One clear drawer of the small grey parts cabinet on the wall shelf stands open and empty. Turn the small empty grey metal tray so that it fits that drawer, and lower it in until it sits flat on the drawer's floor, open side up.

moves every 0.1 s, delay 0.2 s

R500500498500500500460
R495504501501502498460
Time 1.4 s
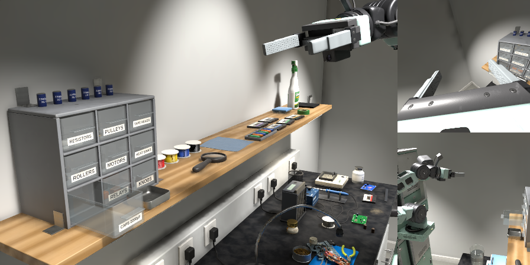C514 R539504406411521459459503591110e664527454

R488511505502505496460e497489497
R479520511503510492500e492480495
R470529516504514489460e487468490
R465534520505516486460e481457485
R463537521504518485460e475449479
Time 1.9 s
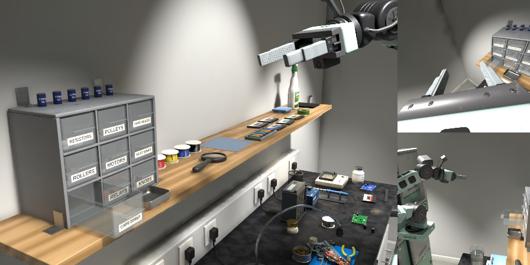C514 R533510410410530469468503595065e662523453

R462538522503519485483e468445475
R462539522502518484500e460440466
R463538522501518484500e452440459
R464538522500518484500e443445457
R464538521499517485500e436454460
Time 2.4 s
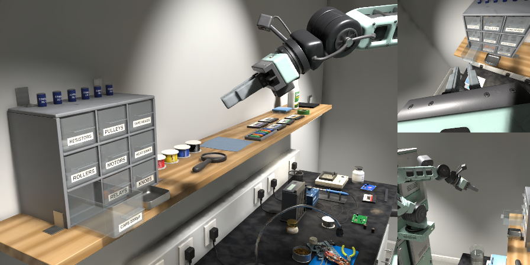C514 R513530422417556498500502600018e647497441

R464539521499516486500e430464464
R468535519499515488500
R473528515498513490500
R477523513498511492500
R477524513497510493500e458508515
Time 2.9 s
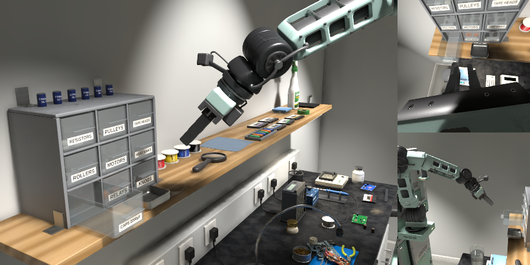C514 R495550433436575518528501596018e615476423

R475527514497510492500e457519532
R473531515496511491500e453524534
R470533515496511491500e450527529
R472532514496510492500
R478526511497508494500
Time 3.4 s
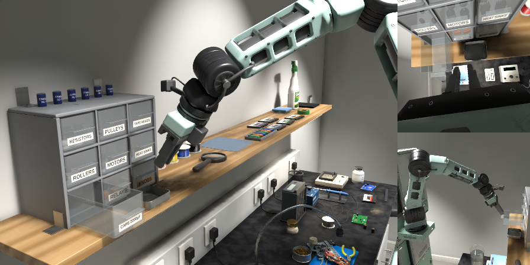C514 R481565441452585524546501589018e590481431

R486517507498506496500
R494507502
hold
R501499499
hold
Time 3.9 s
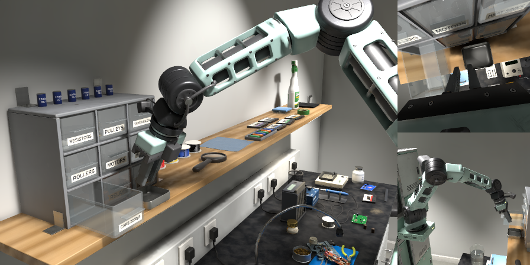C514 R472575446462589525555500583018e574492439

hold
hold
R501498498
R501497498
R501497498
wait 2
R500500499
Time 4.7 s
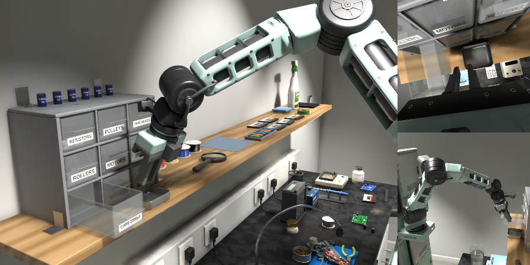C514 R472574445462589525555500583018e574491439

R498506500
R496512502
R494516503
R493516503500501500500
R493516503
R494514503
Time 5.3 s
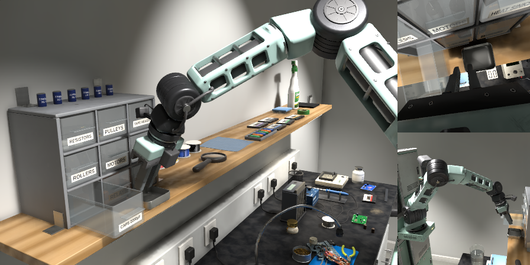C514 R470579447462589525555500583018e571494440

R496511503
R497509501
R497507501
R497507501
hold
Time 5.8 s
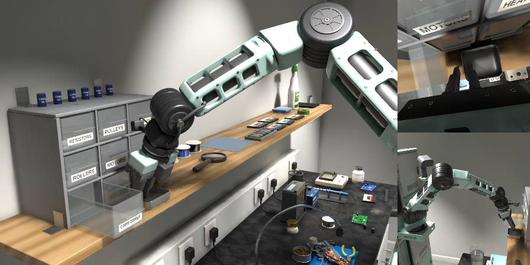C514 R467586449462589525556500583018e566498442

hold
hold
R501499499
R501499499500500500482
hold
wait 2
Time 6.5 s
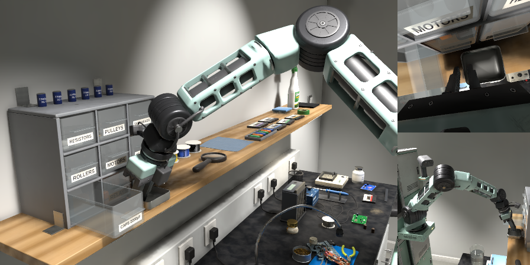C514 R466589449462589525556500583018e565500443

hold
hold
R501498498
R502492496500498500500
R504484492501496500500
R506475488501493500500
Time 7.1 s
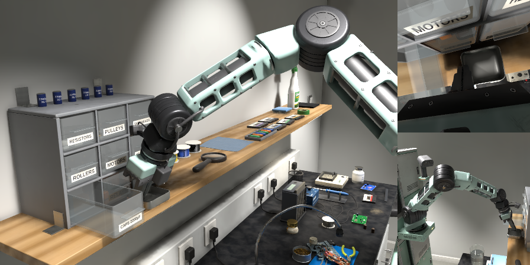C514 R466589449462589525556500583002e565500443

R507469484500490500500
R506467481500483500500
R504470480500476500500
R502477483500472500500
R500485486500472500500
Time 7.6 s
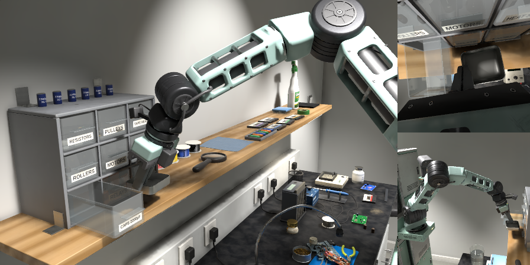C514 R469576443459589519541500591002e573494442

R499489488500472500500
R498489488500472500500
R498491488500472500500
R497493487500472500500
R496495486500472500500
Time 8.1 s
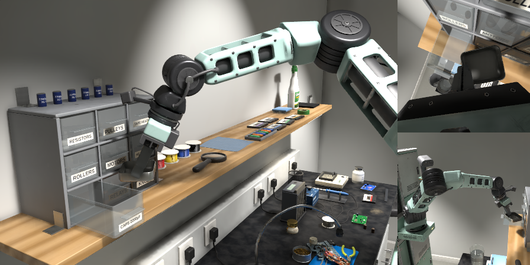C514 R469568436455589496491500600002e578502453

R495497484500471500500
R493500484500472500500
R492502484500472500500
R491503484500474500500
R491503485500476500500
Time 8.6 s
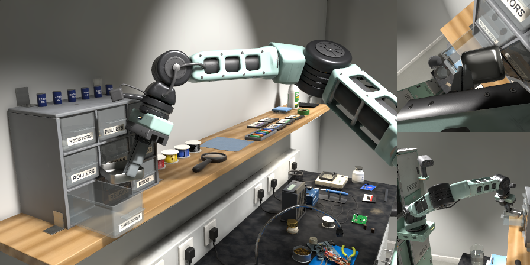C514 R466566429463589474443500582002e571517461

R493502488500481500500
R495501491501487500500
R498499495501494500500
hold
R501499499
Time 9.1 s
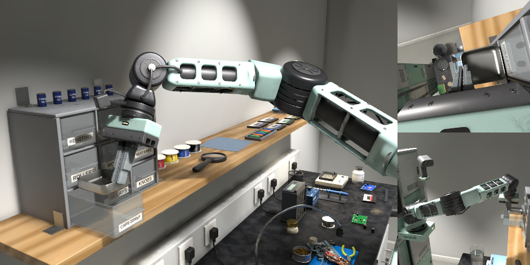C514 R462568423475589462416500555002e560526459

hold
R501500499
R501503499500500501500
R501507499
R501514498
R501520498499500500500
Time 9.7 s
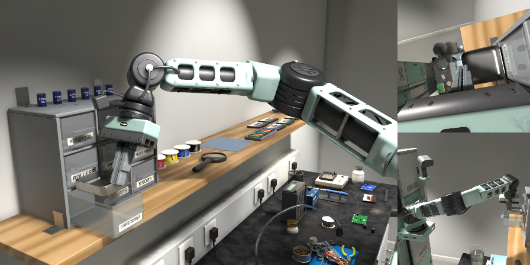C514 R462568423476589462416500554002e559527459

R501524499
R501526499
R500524499
R501518498
R501512499
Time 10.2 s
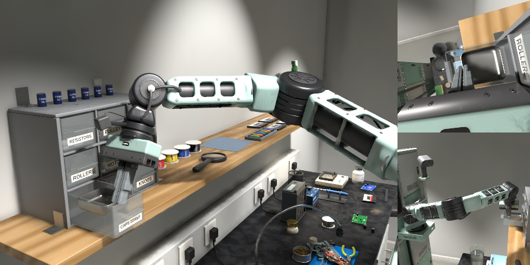C514 R462579423476589461416500554002e560532462

R501508499
hold
hold
R501499499
hold
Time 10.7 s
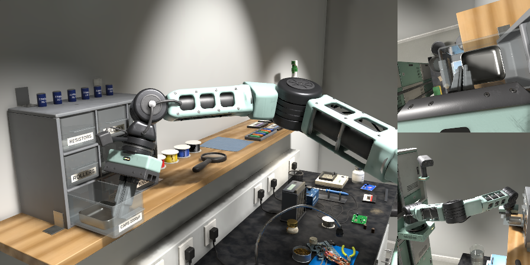C514 R462586423475589461416500554002e559535463

hold
hold
R500499498500500500516
hold
hold
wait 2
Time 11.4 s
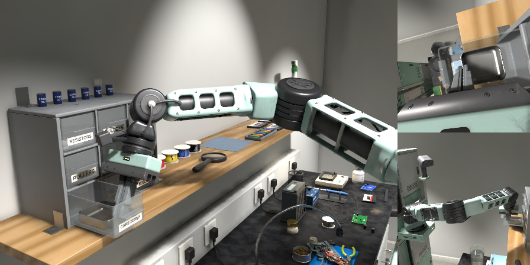C514 R462586423476589461416500554007e559535463

R502493500
R503486501
R504474503
R505463505
R510454506499501501500
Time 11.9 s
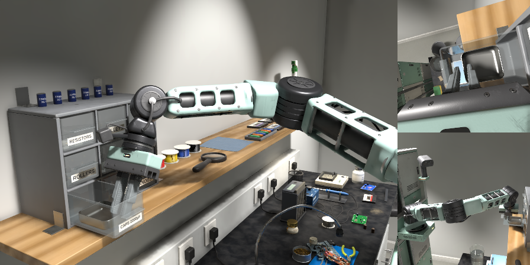C514 R462583423475589461416500554018e560534463

R516451505498504502500
R524454503495508504500
R531460499492510506500
R529471498493510506500
R521480498495507504500
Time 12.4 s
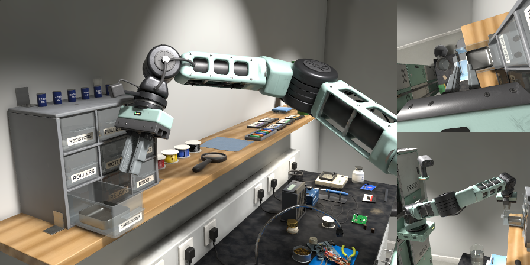C514 R469561426470586460419500559018e569524464

R511489498497504502500
R504495498
hold
hold
hold
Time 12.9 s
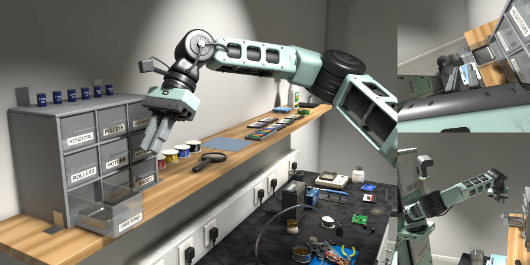C514 R478552426460581457426500568018e583521467

hold
hold
R500500498
hold
hold
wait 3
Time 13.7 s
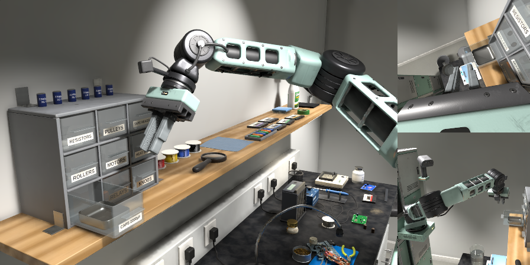C514 R478552426460581456426500567018e583521467

hold
hold
hold
hold
hold
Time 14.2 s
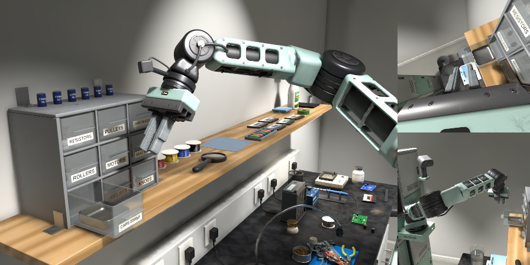C514 R478552426460581456426500567018e583521467

done
